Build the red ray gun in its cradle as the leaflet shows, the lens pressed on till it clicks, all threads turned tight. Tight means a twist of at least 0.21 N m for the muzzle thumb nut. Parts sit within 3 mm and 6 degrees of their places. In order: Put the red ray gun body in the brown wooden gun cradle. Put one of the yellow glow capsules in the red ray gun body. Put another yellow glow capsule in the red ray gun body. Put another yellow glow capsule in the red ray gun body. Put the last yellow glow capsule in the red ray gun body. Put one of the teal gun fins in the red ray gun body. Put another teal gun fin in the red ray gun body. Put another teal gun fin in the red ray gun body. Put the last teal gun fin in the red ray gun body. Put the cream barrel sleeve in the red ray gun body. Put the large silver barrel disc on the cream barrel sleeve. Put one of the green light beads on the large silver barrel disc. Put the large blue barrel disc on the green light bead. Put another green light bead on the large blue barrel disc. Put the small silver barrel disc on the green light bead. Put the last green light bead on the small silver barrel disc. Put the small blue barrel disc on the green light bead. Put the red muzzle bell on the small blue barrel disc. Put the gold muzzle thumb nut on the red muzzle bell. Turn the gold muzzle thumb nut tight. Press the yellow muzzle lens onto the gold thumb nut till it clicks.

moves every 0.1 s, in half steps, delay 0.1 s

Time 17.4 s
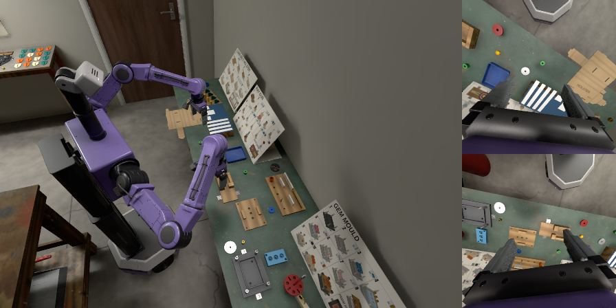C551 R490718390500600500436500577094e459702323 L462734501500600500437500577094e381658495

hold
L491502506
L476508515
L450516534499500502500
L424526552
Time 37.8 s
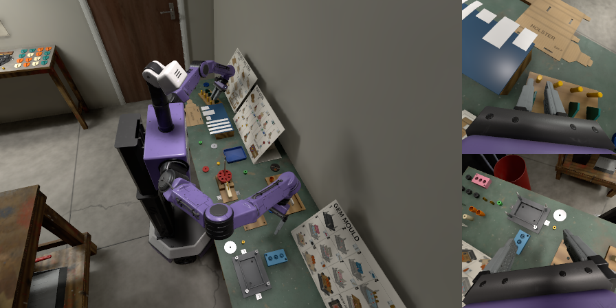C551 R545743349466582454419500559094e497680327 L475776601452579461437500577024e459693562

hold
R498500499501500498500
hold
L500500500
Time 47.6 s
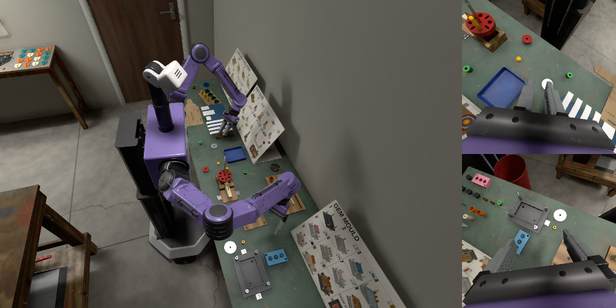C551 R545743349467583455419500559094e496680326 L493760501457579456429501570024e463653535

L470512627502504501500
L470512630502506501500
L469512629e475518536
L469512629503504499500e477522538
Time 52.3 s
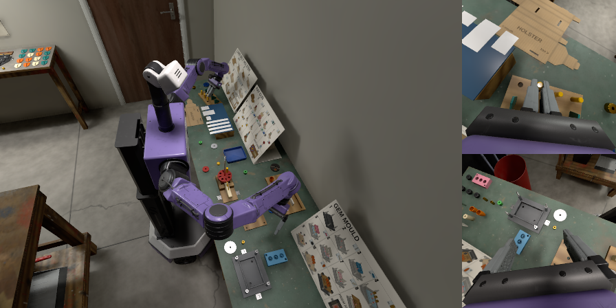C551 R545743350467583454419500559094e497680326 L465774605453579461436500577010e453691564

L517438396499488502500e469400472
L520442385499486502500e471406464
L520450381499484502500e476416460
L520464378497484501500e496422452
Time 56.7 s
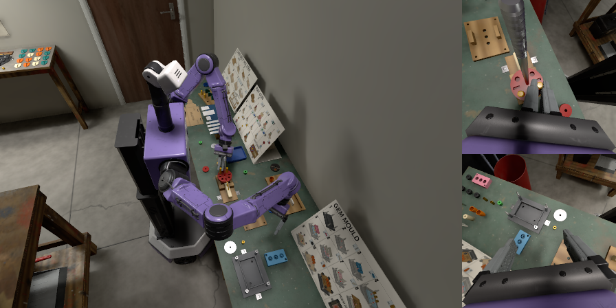C551 R545743349467583455419500559094e497680326 L494764435487579440402500521010e476650506

L499514502
L500518500
L501512498
L500508500
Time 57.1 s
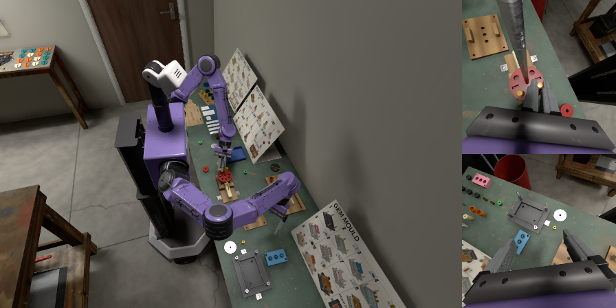C551 R545743349467583455419500559094e497680326 L494767435487579440402500521010e478652506

hold
hold
hold
L500502500500500500510
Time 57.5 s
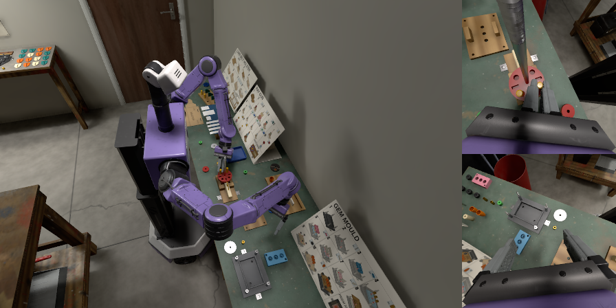C551 R545743349467583455419500559094e497680326 L494768435487579440402500521010e479653507

L500502500500500500506
hold
hold
hold
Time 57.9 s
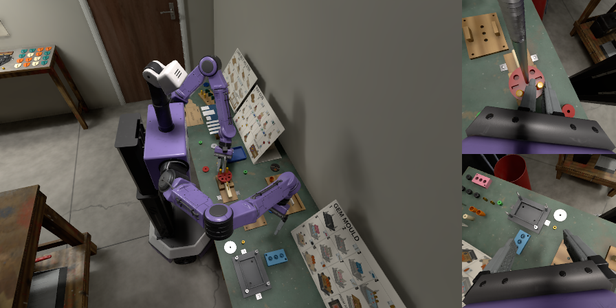C551 R545743349467583455419500559094e497680326 L494768435487579440402500521016e479653507

hold
L500490507
L502480516500500500508
L503464531500502500500e460468502
L502456547500506500500e449462507
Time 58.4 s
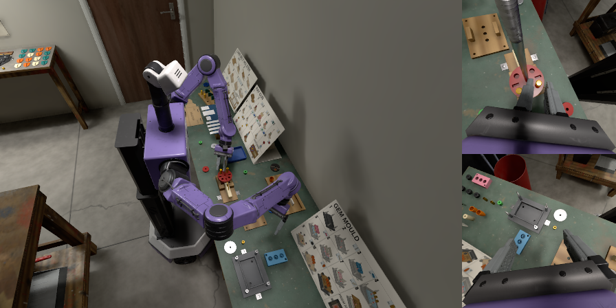C551 R545743349467583455419500559094e497680326 L495766437487579440402500521024e478652507

L490460575499522502500e450468517
L477472602496540502500e461480529
L469482621496550502500
L465488626496554502500
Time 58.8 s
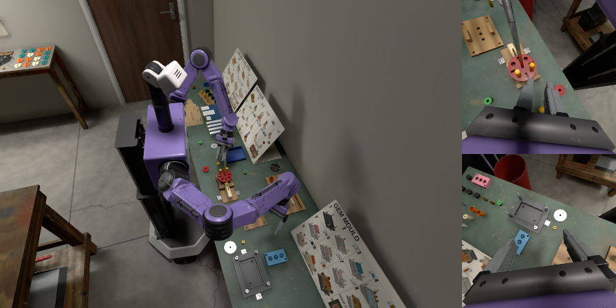C551 R545743349467583455419500559094e496680326 L492759452477578442407500536024e469646510

L465494626498556503500
L465500626498556503500
L464506628499556504500
L465512631499556504500
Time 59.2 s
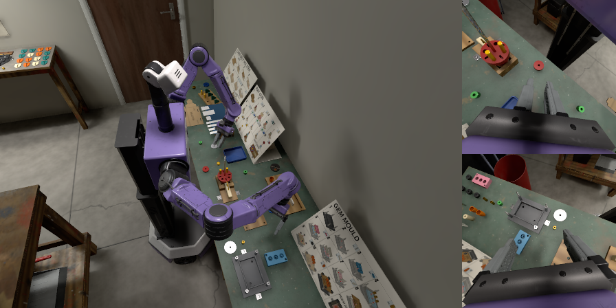C551 R545743349467583455419500559094e496680326 L486758475458576451424501566024e465646517

L466514632499556504500
L468514630499556504500
L466512632499556504500
L466512632499556504500
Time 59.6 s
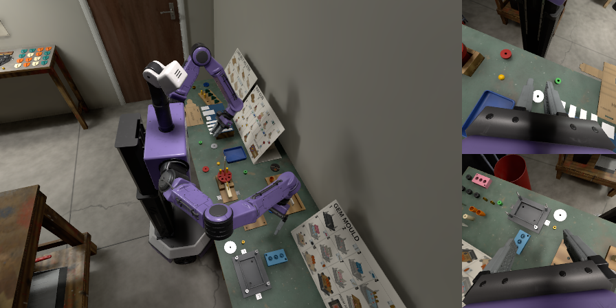C551 R545743349467583455419500559094e496680326 L481760499442575467451501587024e467648522

L468512633501556506500
L471514632501556506500
L473512634501556506500
L473512634501556506500
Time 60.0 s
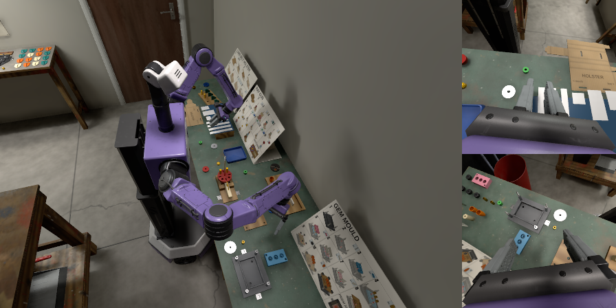C551 R545743349467583455419500559094e496680326 L475762523432573488484501599024e468651525

L473512634501556506500e499512523
L473512634502556504500e495512528
L473512634502556504500e490510529
L474512635504558505500e488510528
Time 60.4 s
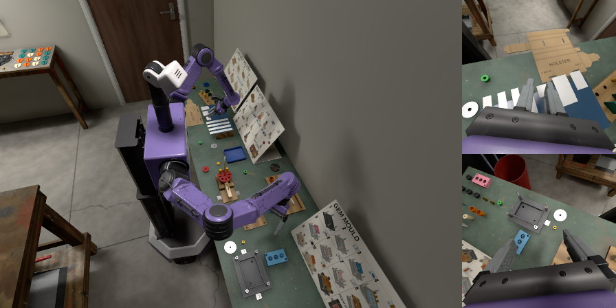C551 R545743349467583455419500559094e496680326 L470764548430571512518501598024e468653529

L477512634504558505500e484510530
L478512632505556503500e482510531
L478514632503556502500e478510533
L481516632505556503500e476512535
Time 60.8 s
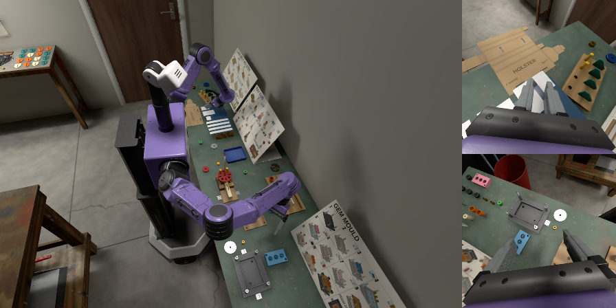C551 R545743349467583455419500559094e497680326 L466767572437568537551500586024e465655535

L482522630505556503500e477518538
L484528627505556503500e479522539
L484534624503556502500e479528541
L485536615503554502500e479530541
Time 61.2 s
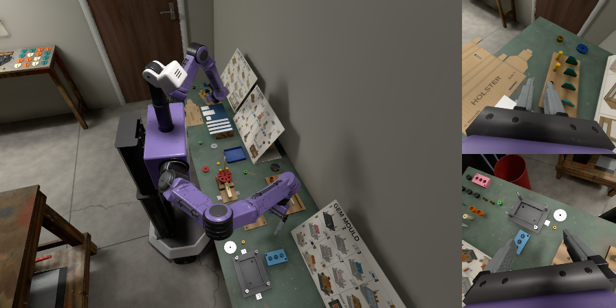C551 R545743349467583455419500559094e496680326 L463771596452566557577500564024e460658543

L488530593504544501500e481526535
L491522564504532501500e483520525
L496510534503518499500e491510513
R501500498
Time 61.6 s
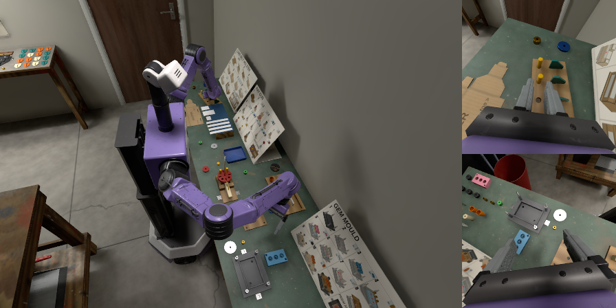C551 R545743350467583455419500559094e497680326 L460776612467564569590500543024e457663549

L501500503
hold
hold
hold
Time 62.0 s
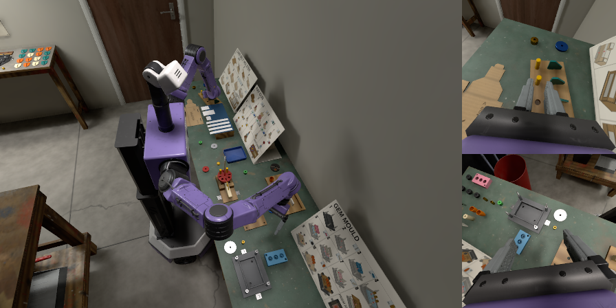C551 R545743349467583455419500559094e497680326 L460777613468564570591500541024e456664550

hold
hold
L496508509
L492516519
L488524525
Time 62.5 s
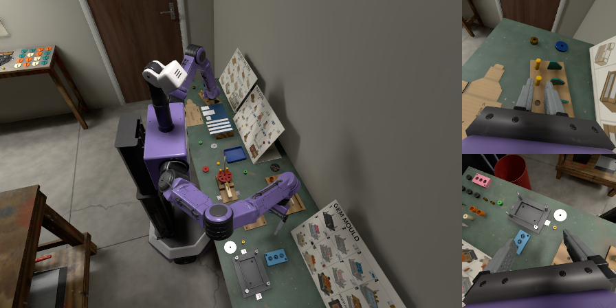C551 R545743349467583455419500559094e497680326 L460778614468564570591500541024e456665551

L488524525
L488520521
L493512514
hold
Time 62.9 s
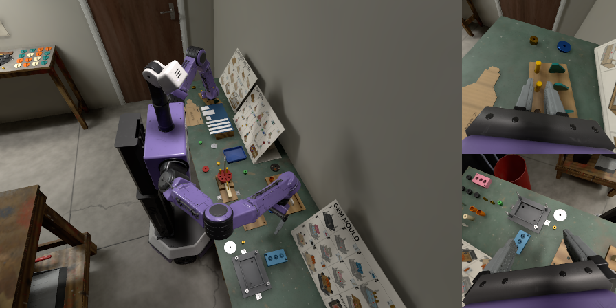C551 R545743350467583455419500559094e497680326 L458782618468564570591500542024e456668553

hold
hold
L500500500500500500476
hold
hold
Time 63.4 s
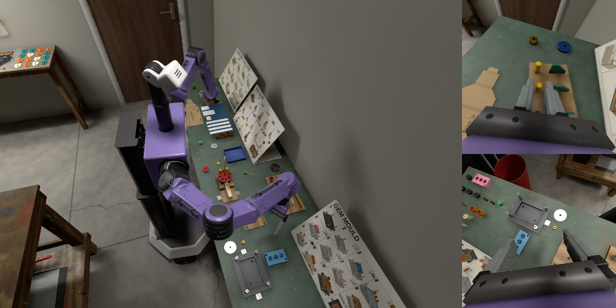C551 R545743349467583455419500559094e497680326 L458782619468564570591500541010e456669554

hold
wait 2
L500492500
L500482500e492486494
L500466500e487474487
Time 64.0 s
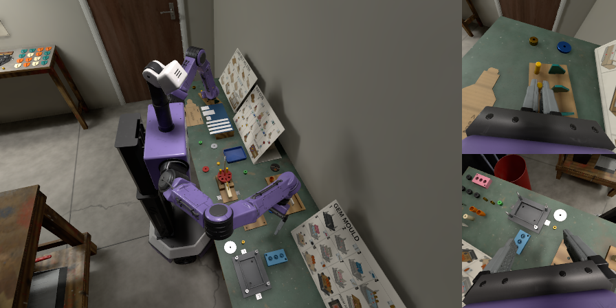C551 R545743349467583455419500559094e497680326 L458781619468564570591500541010e456669554

L502454494e490464479
L507446468500490500500e502458465
L515448438500480500500e515456457
L523450409499470502500e526458447
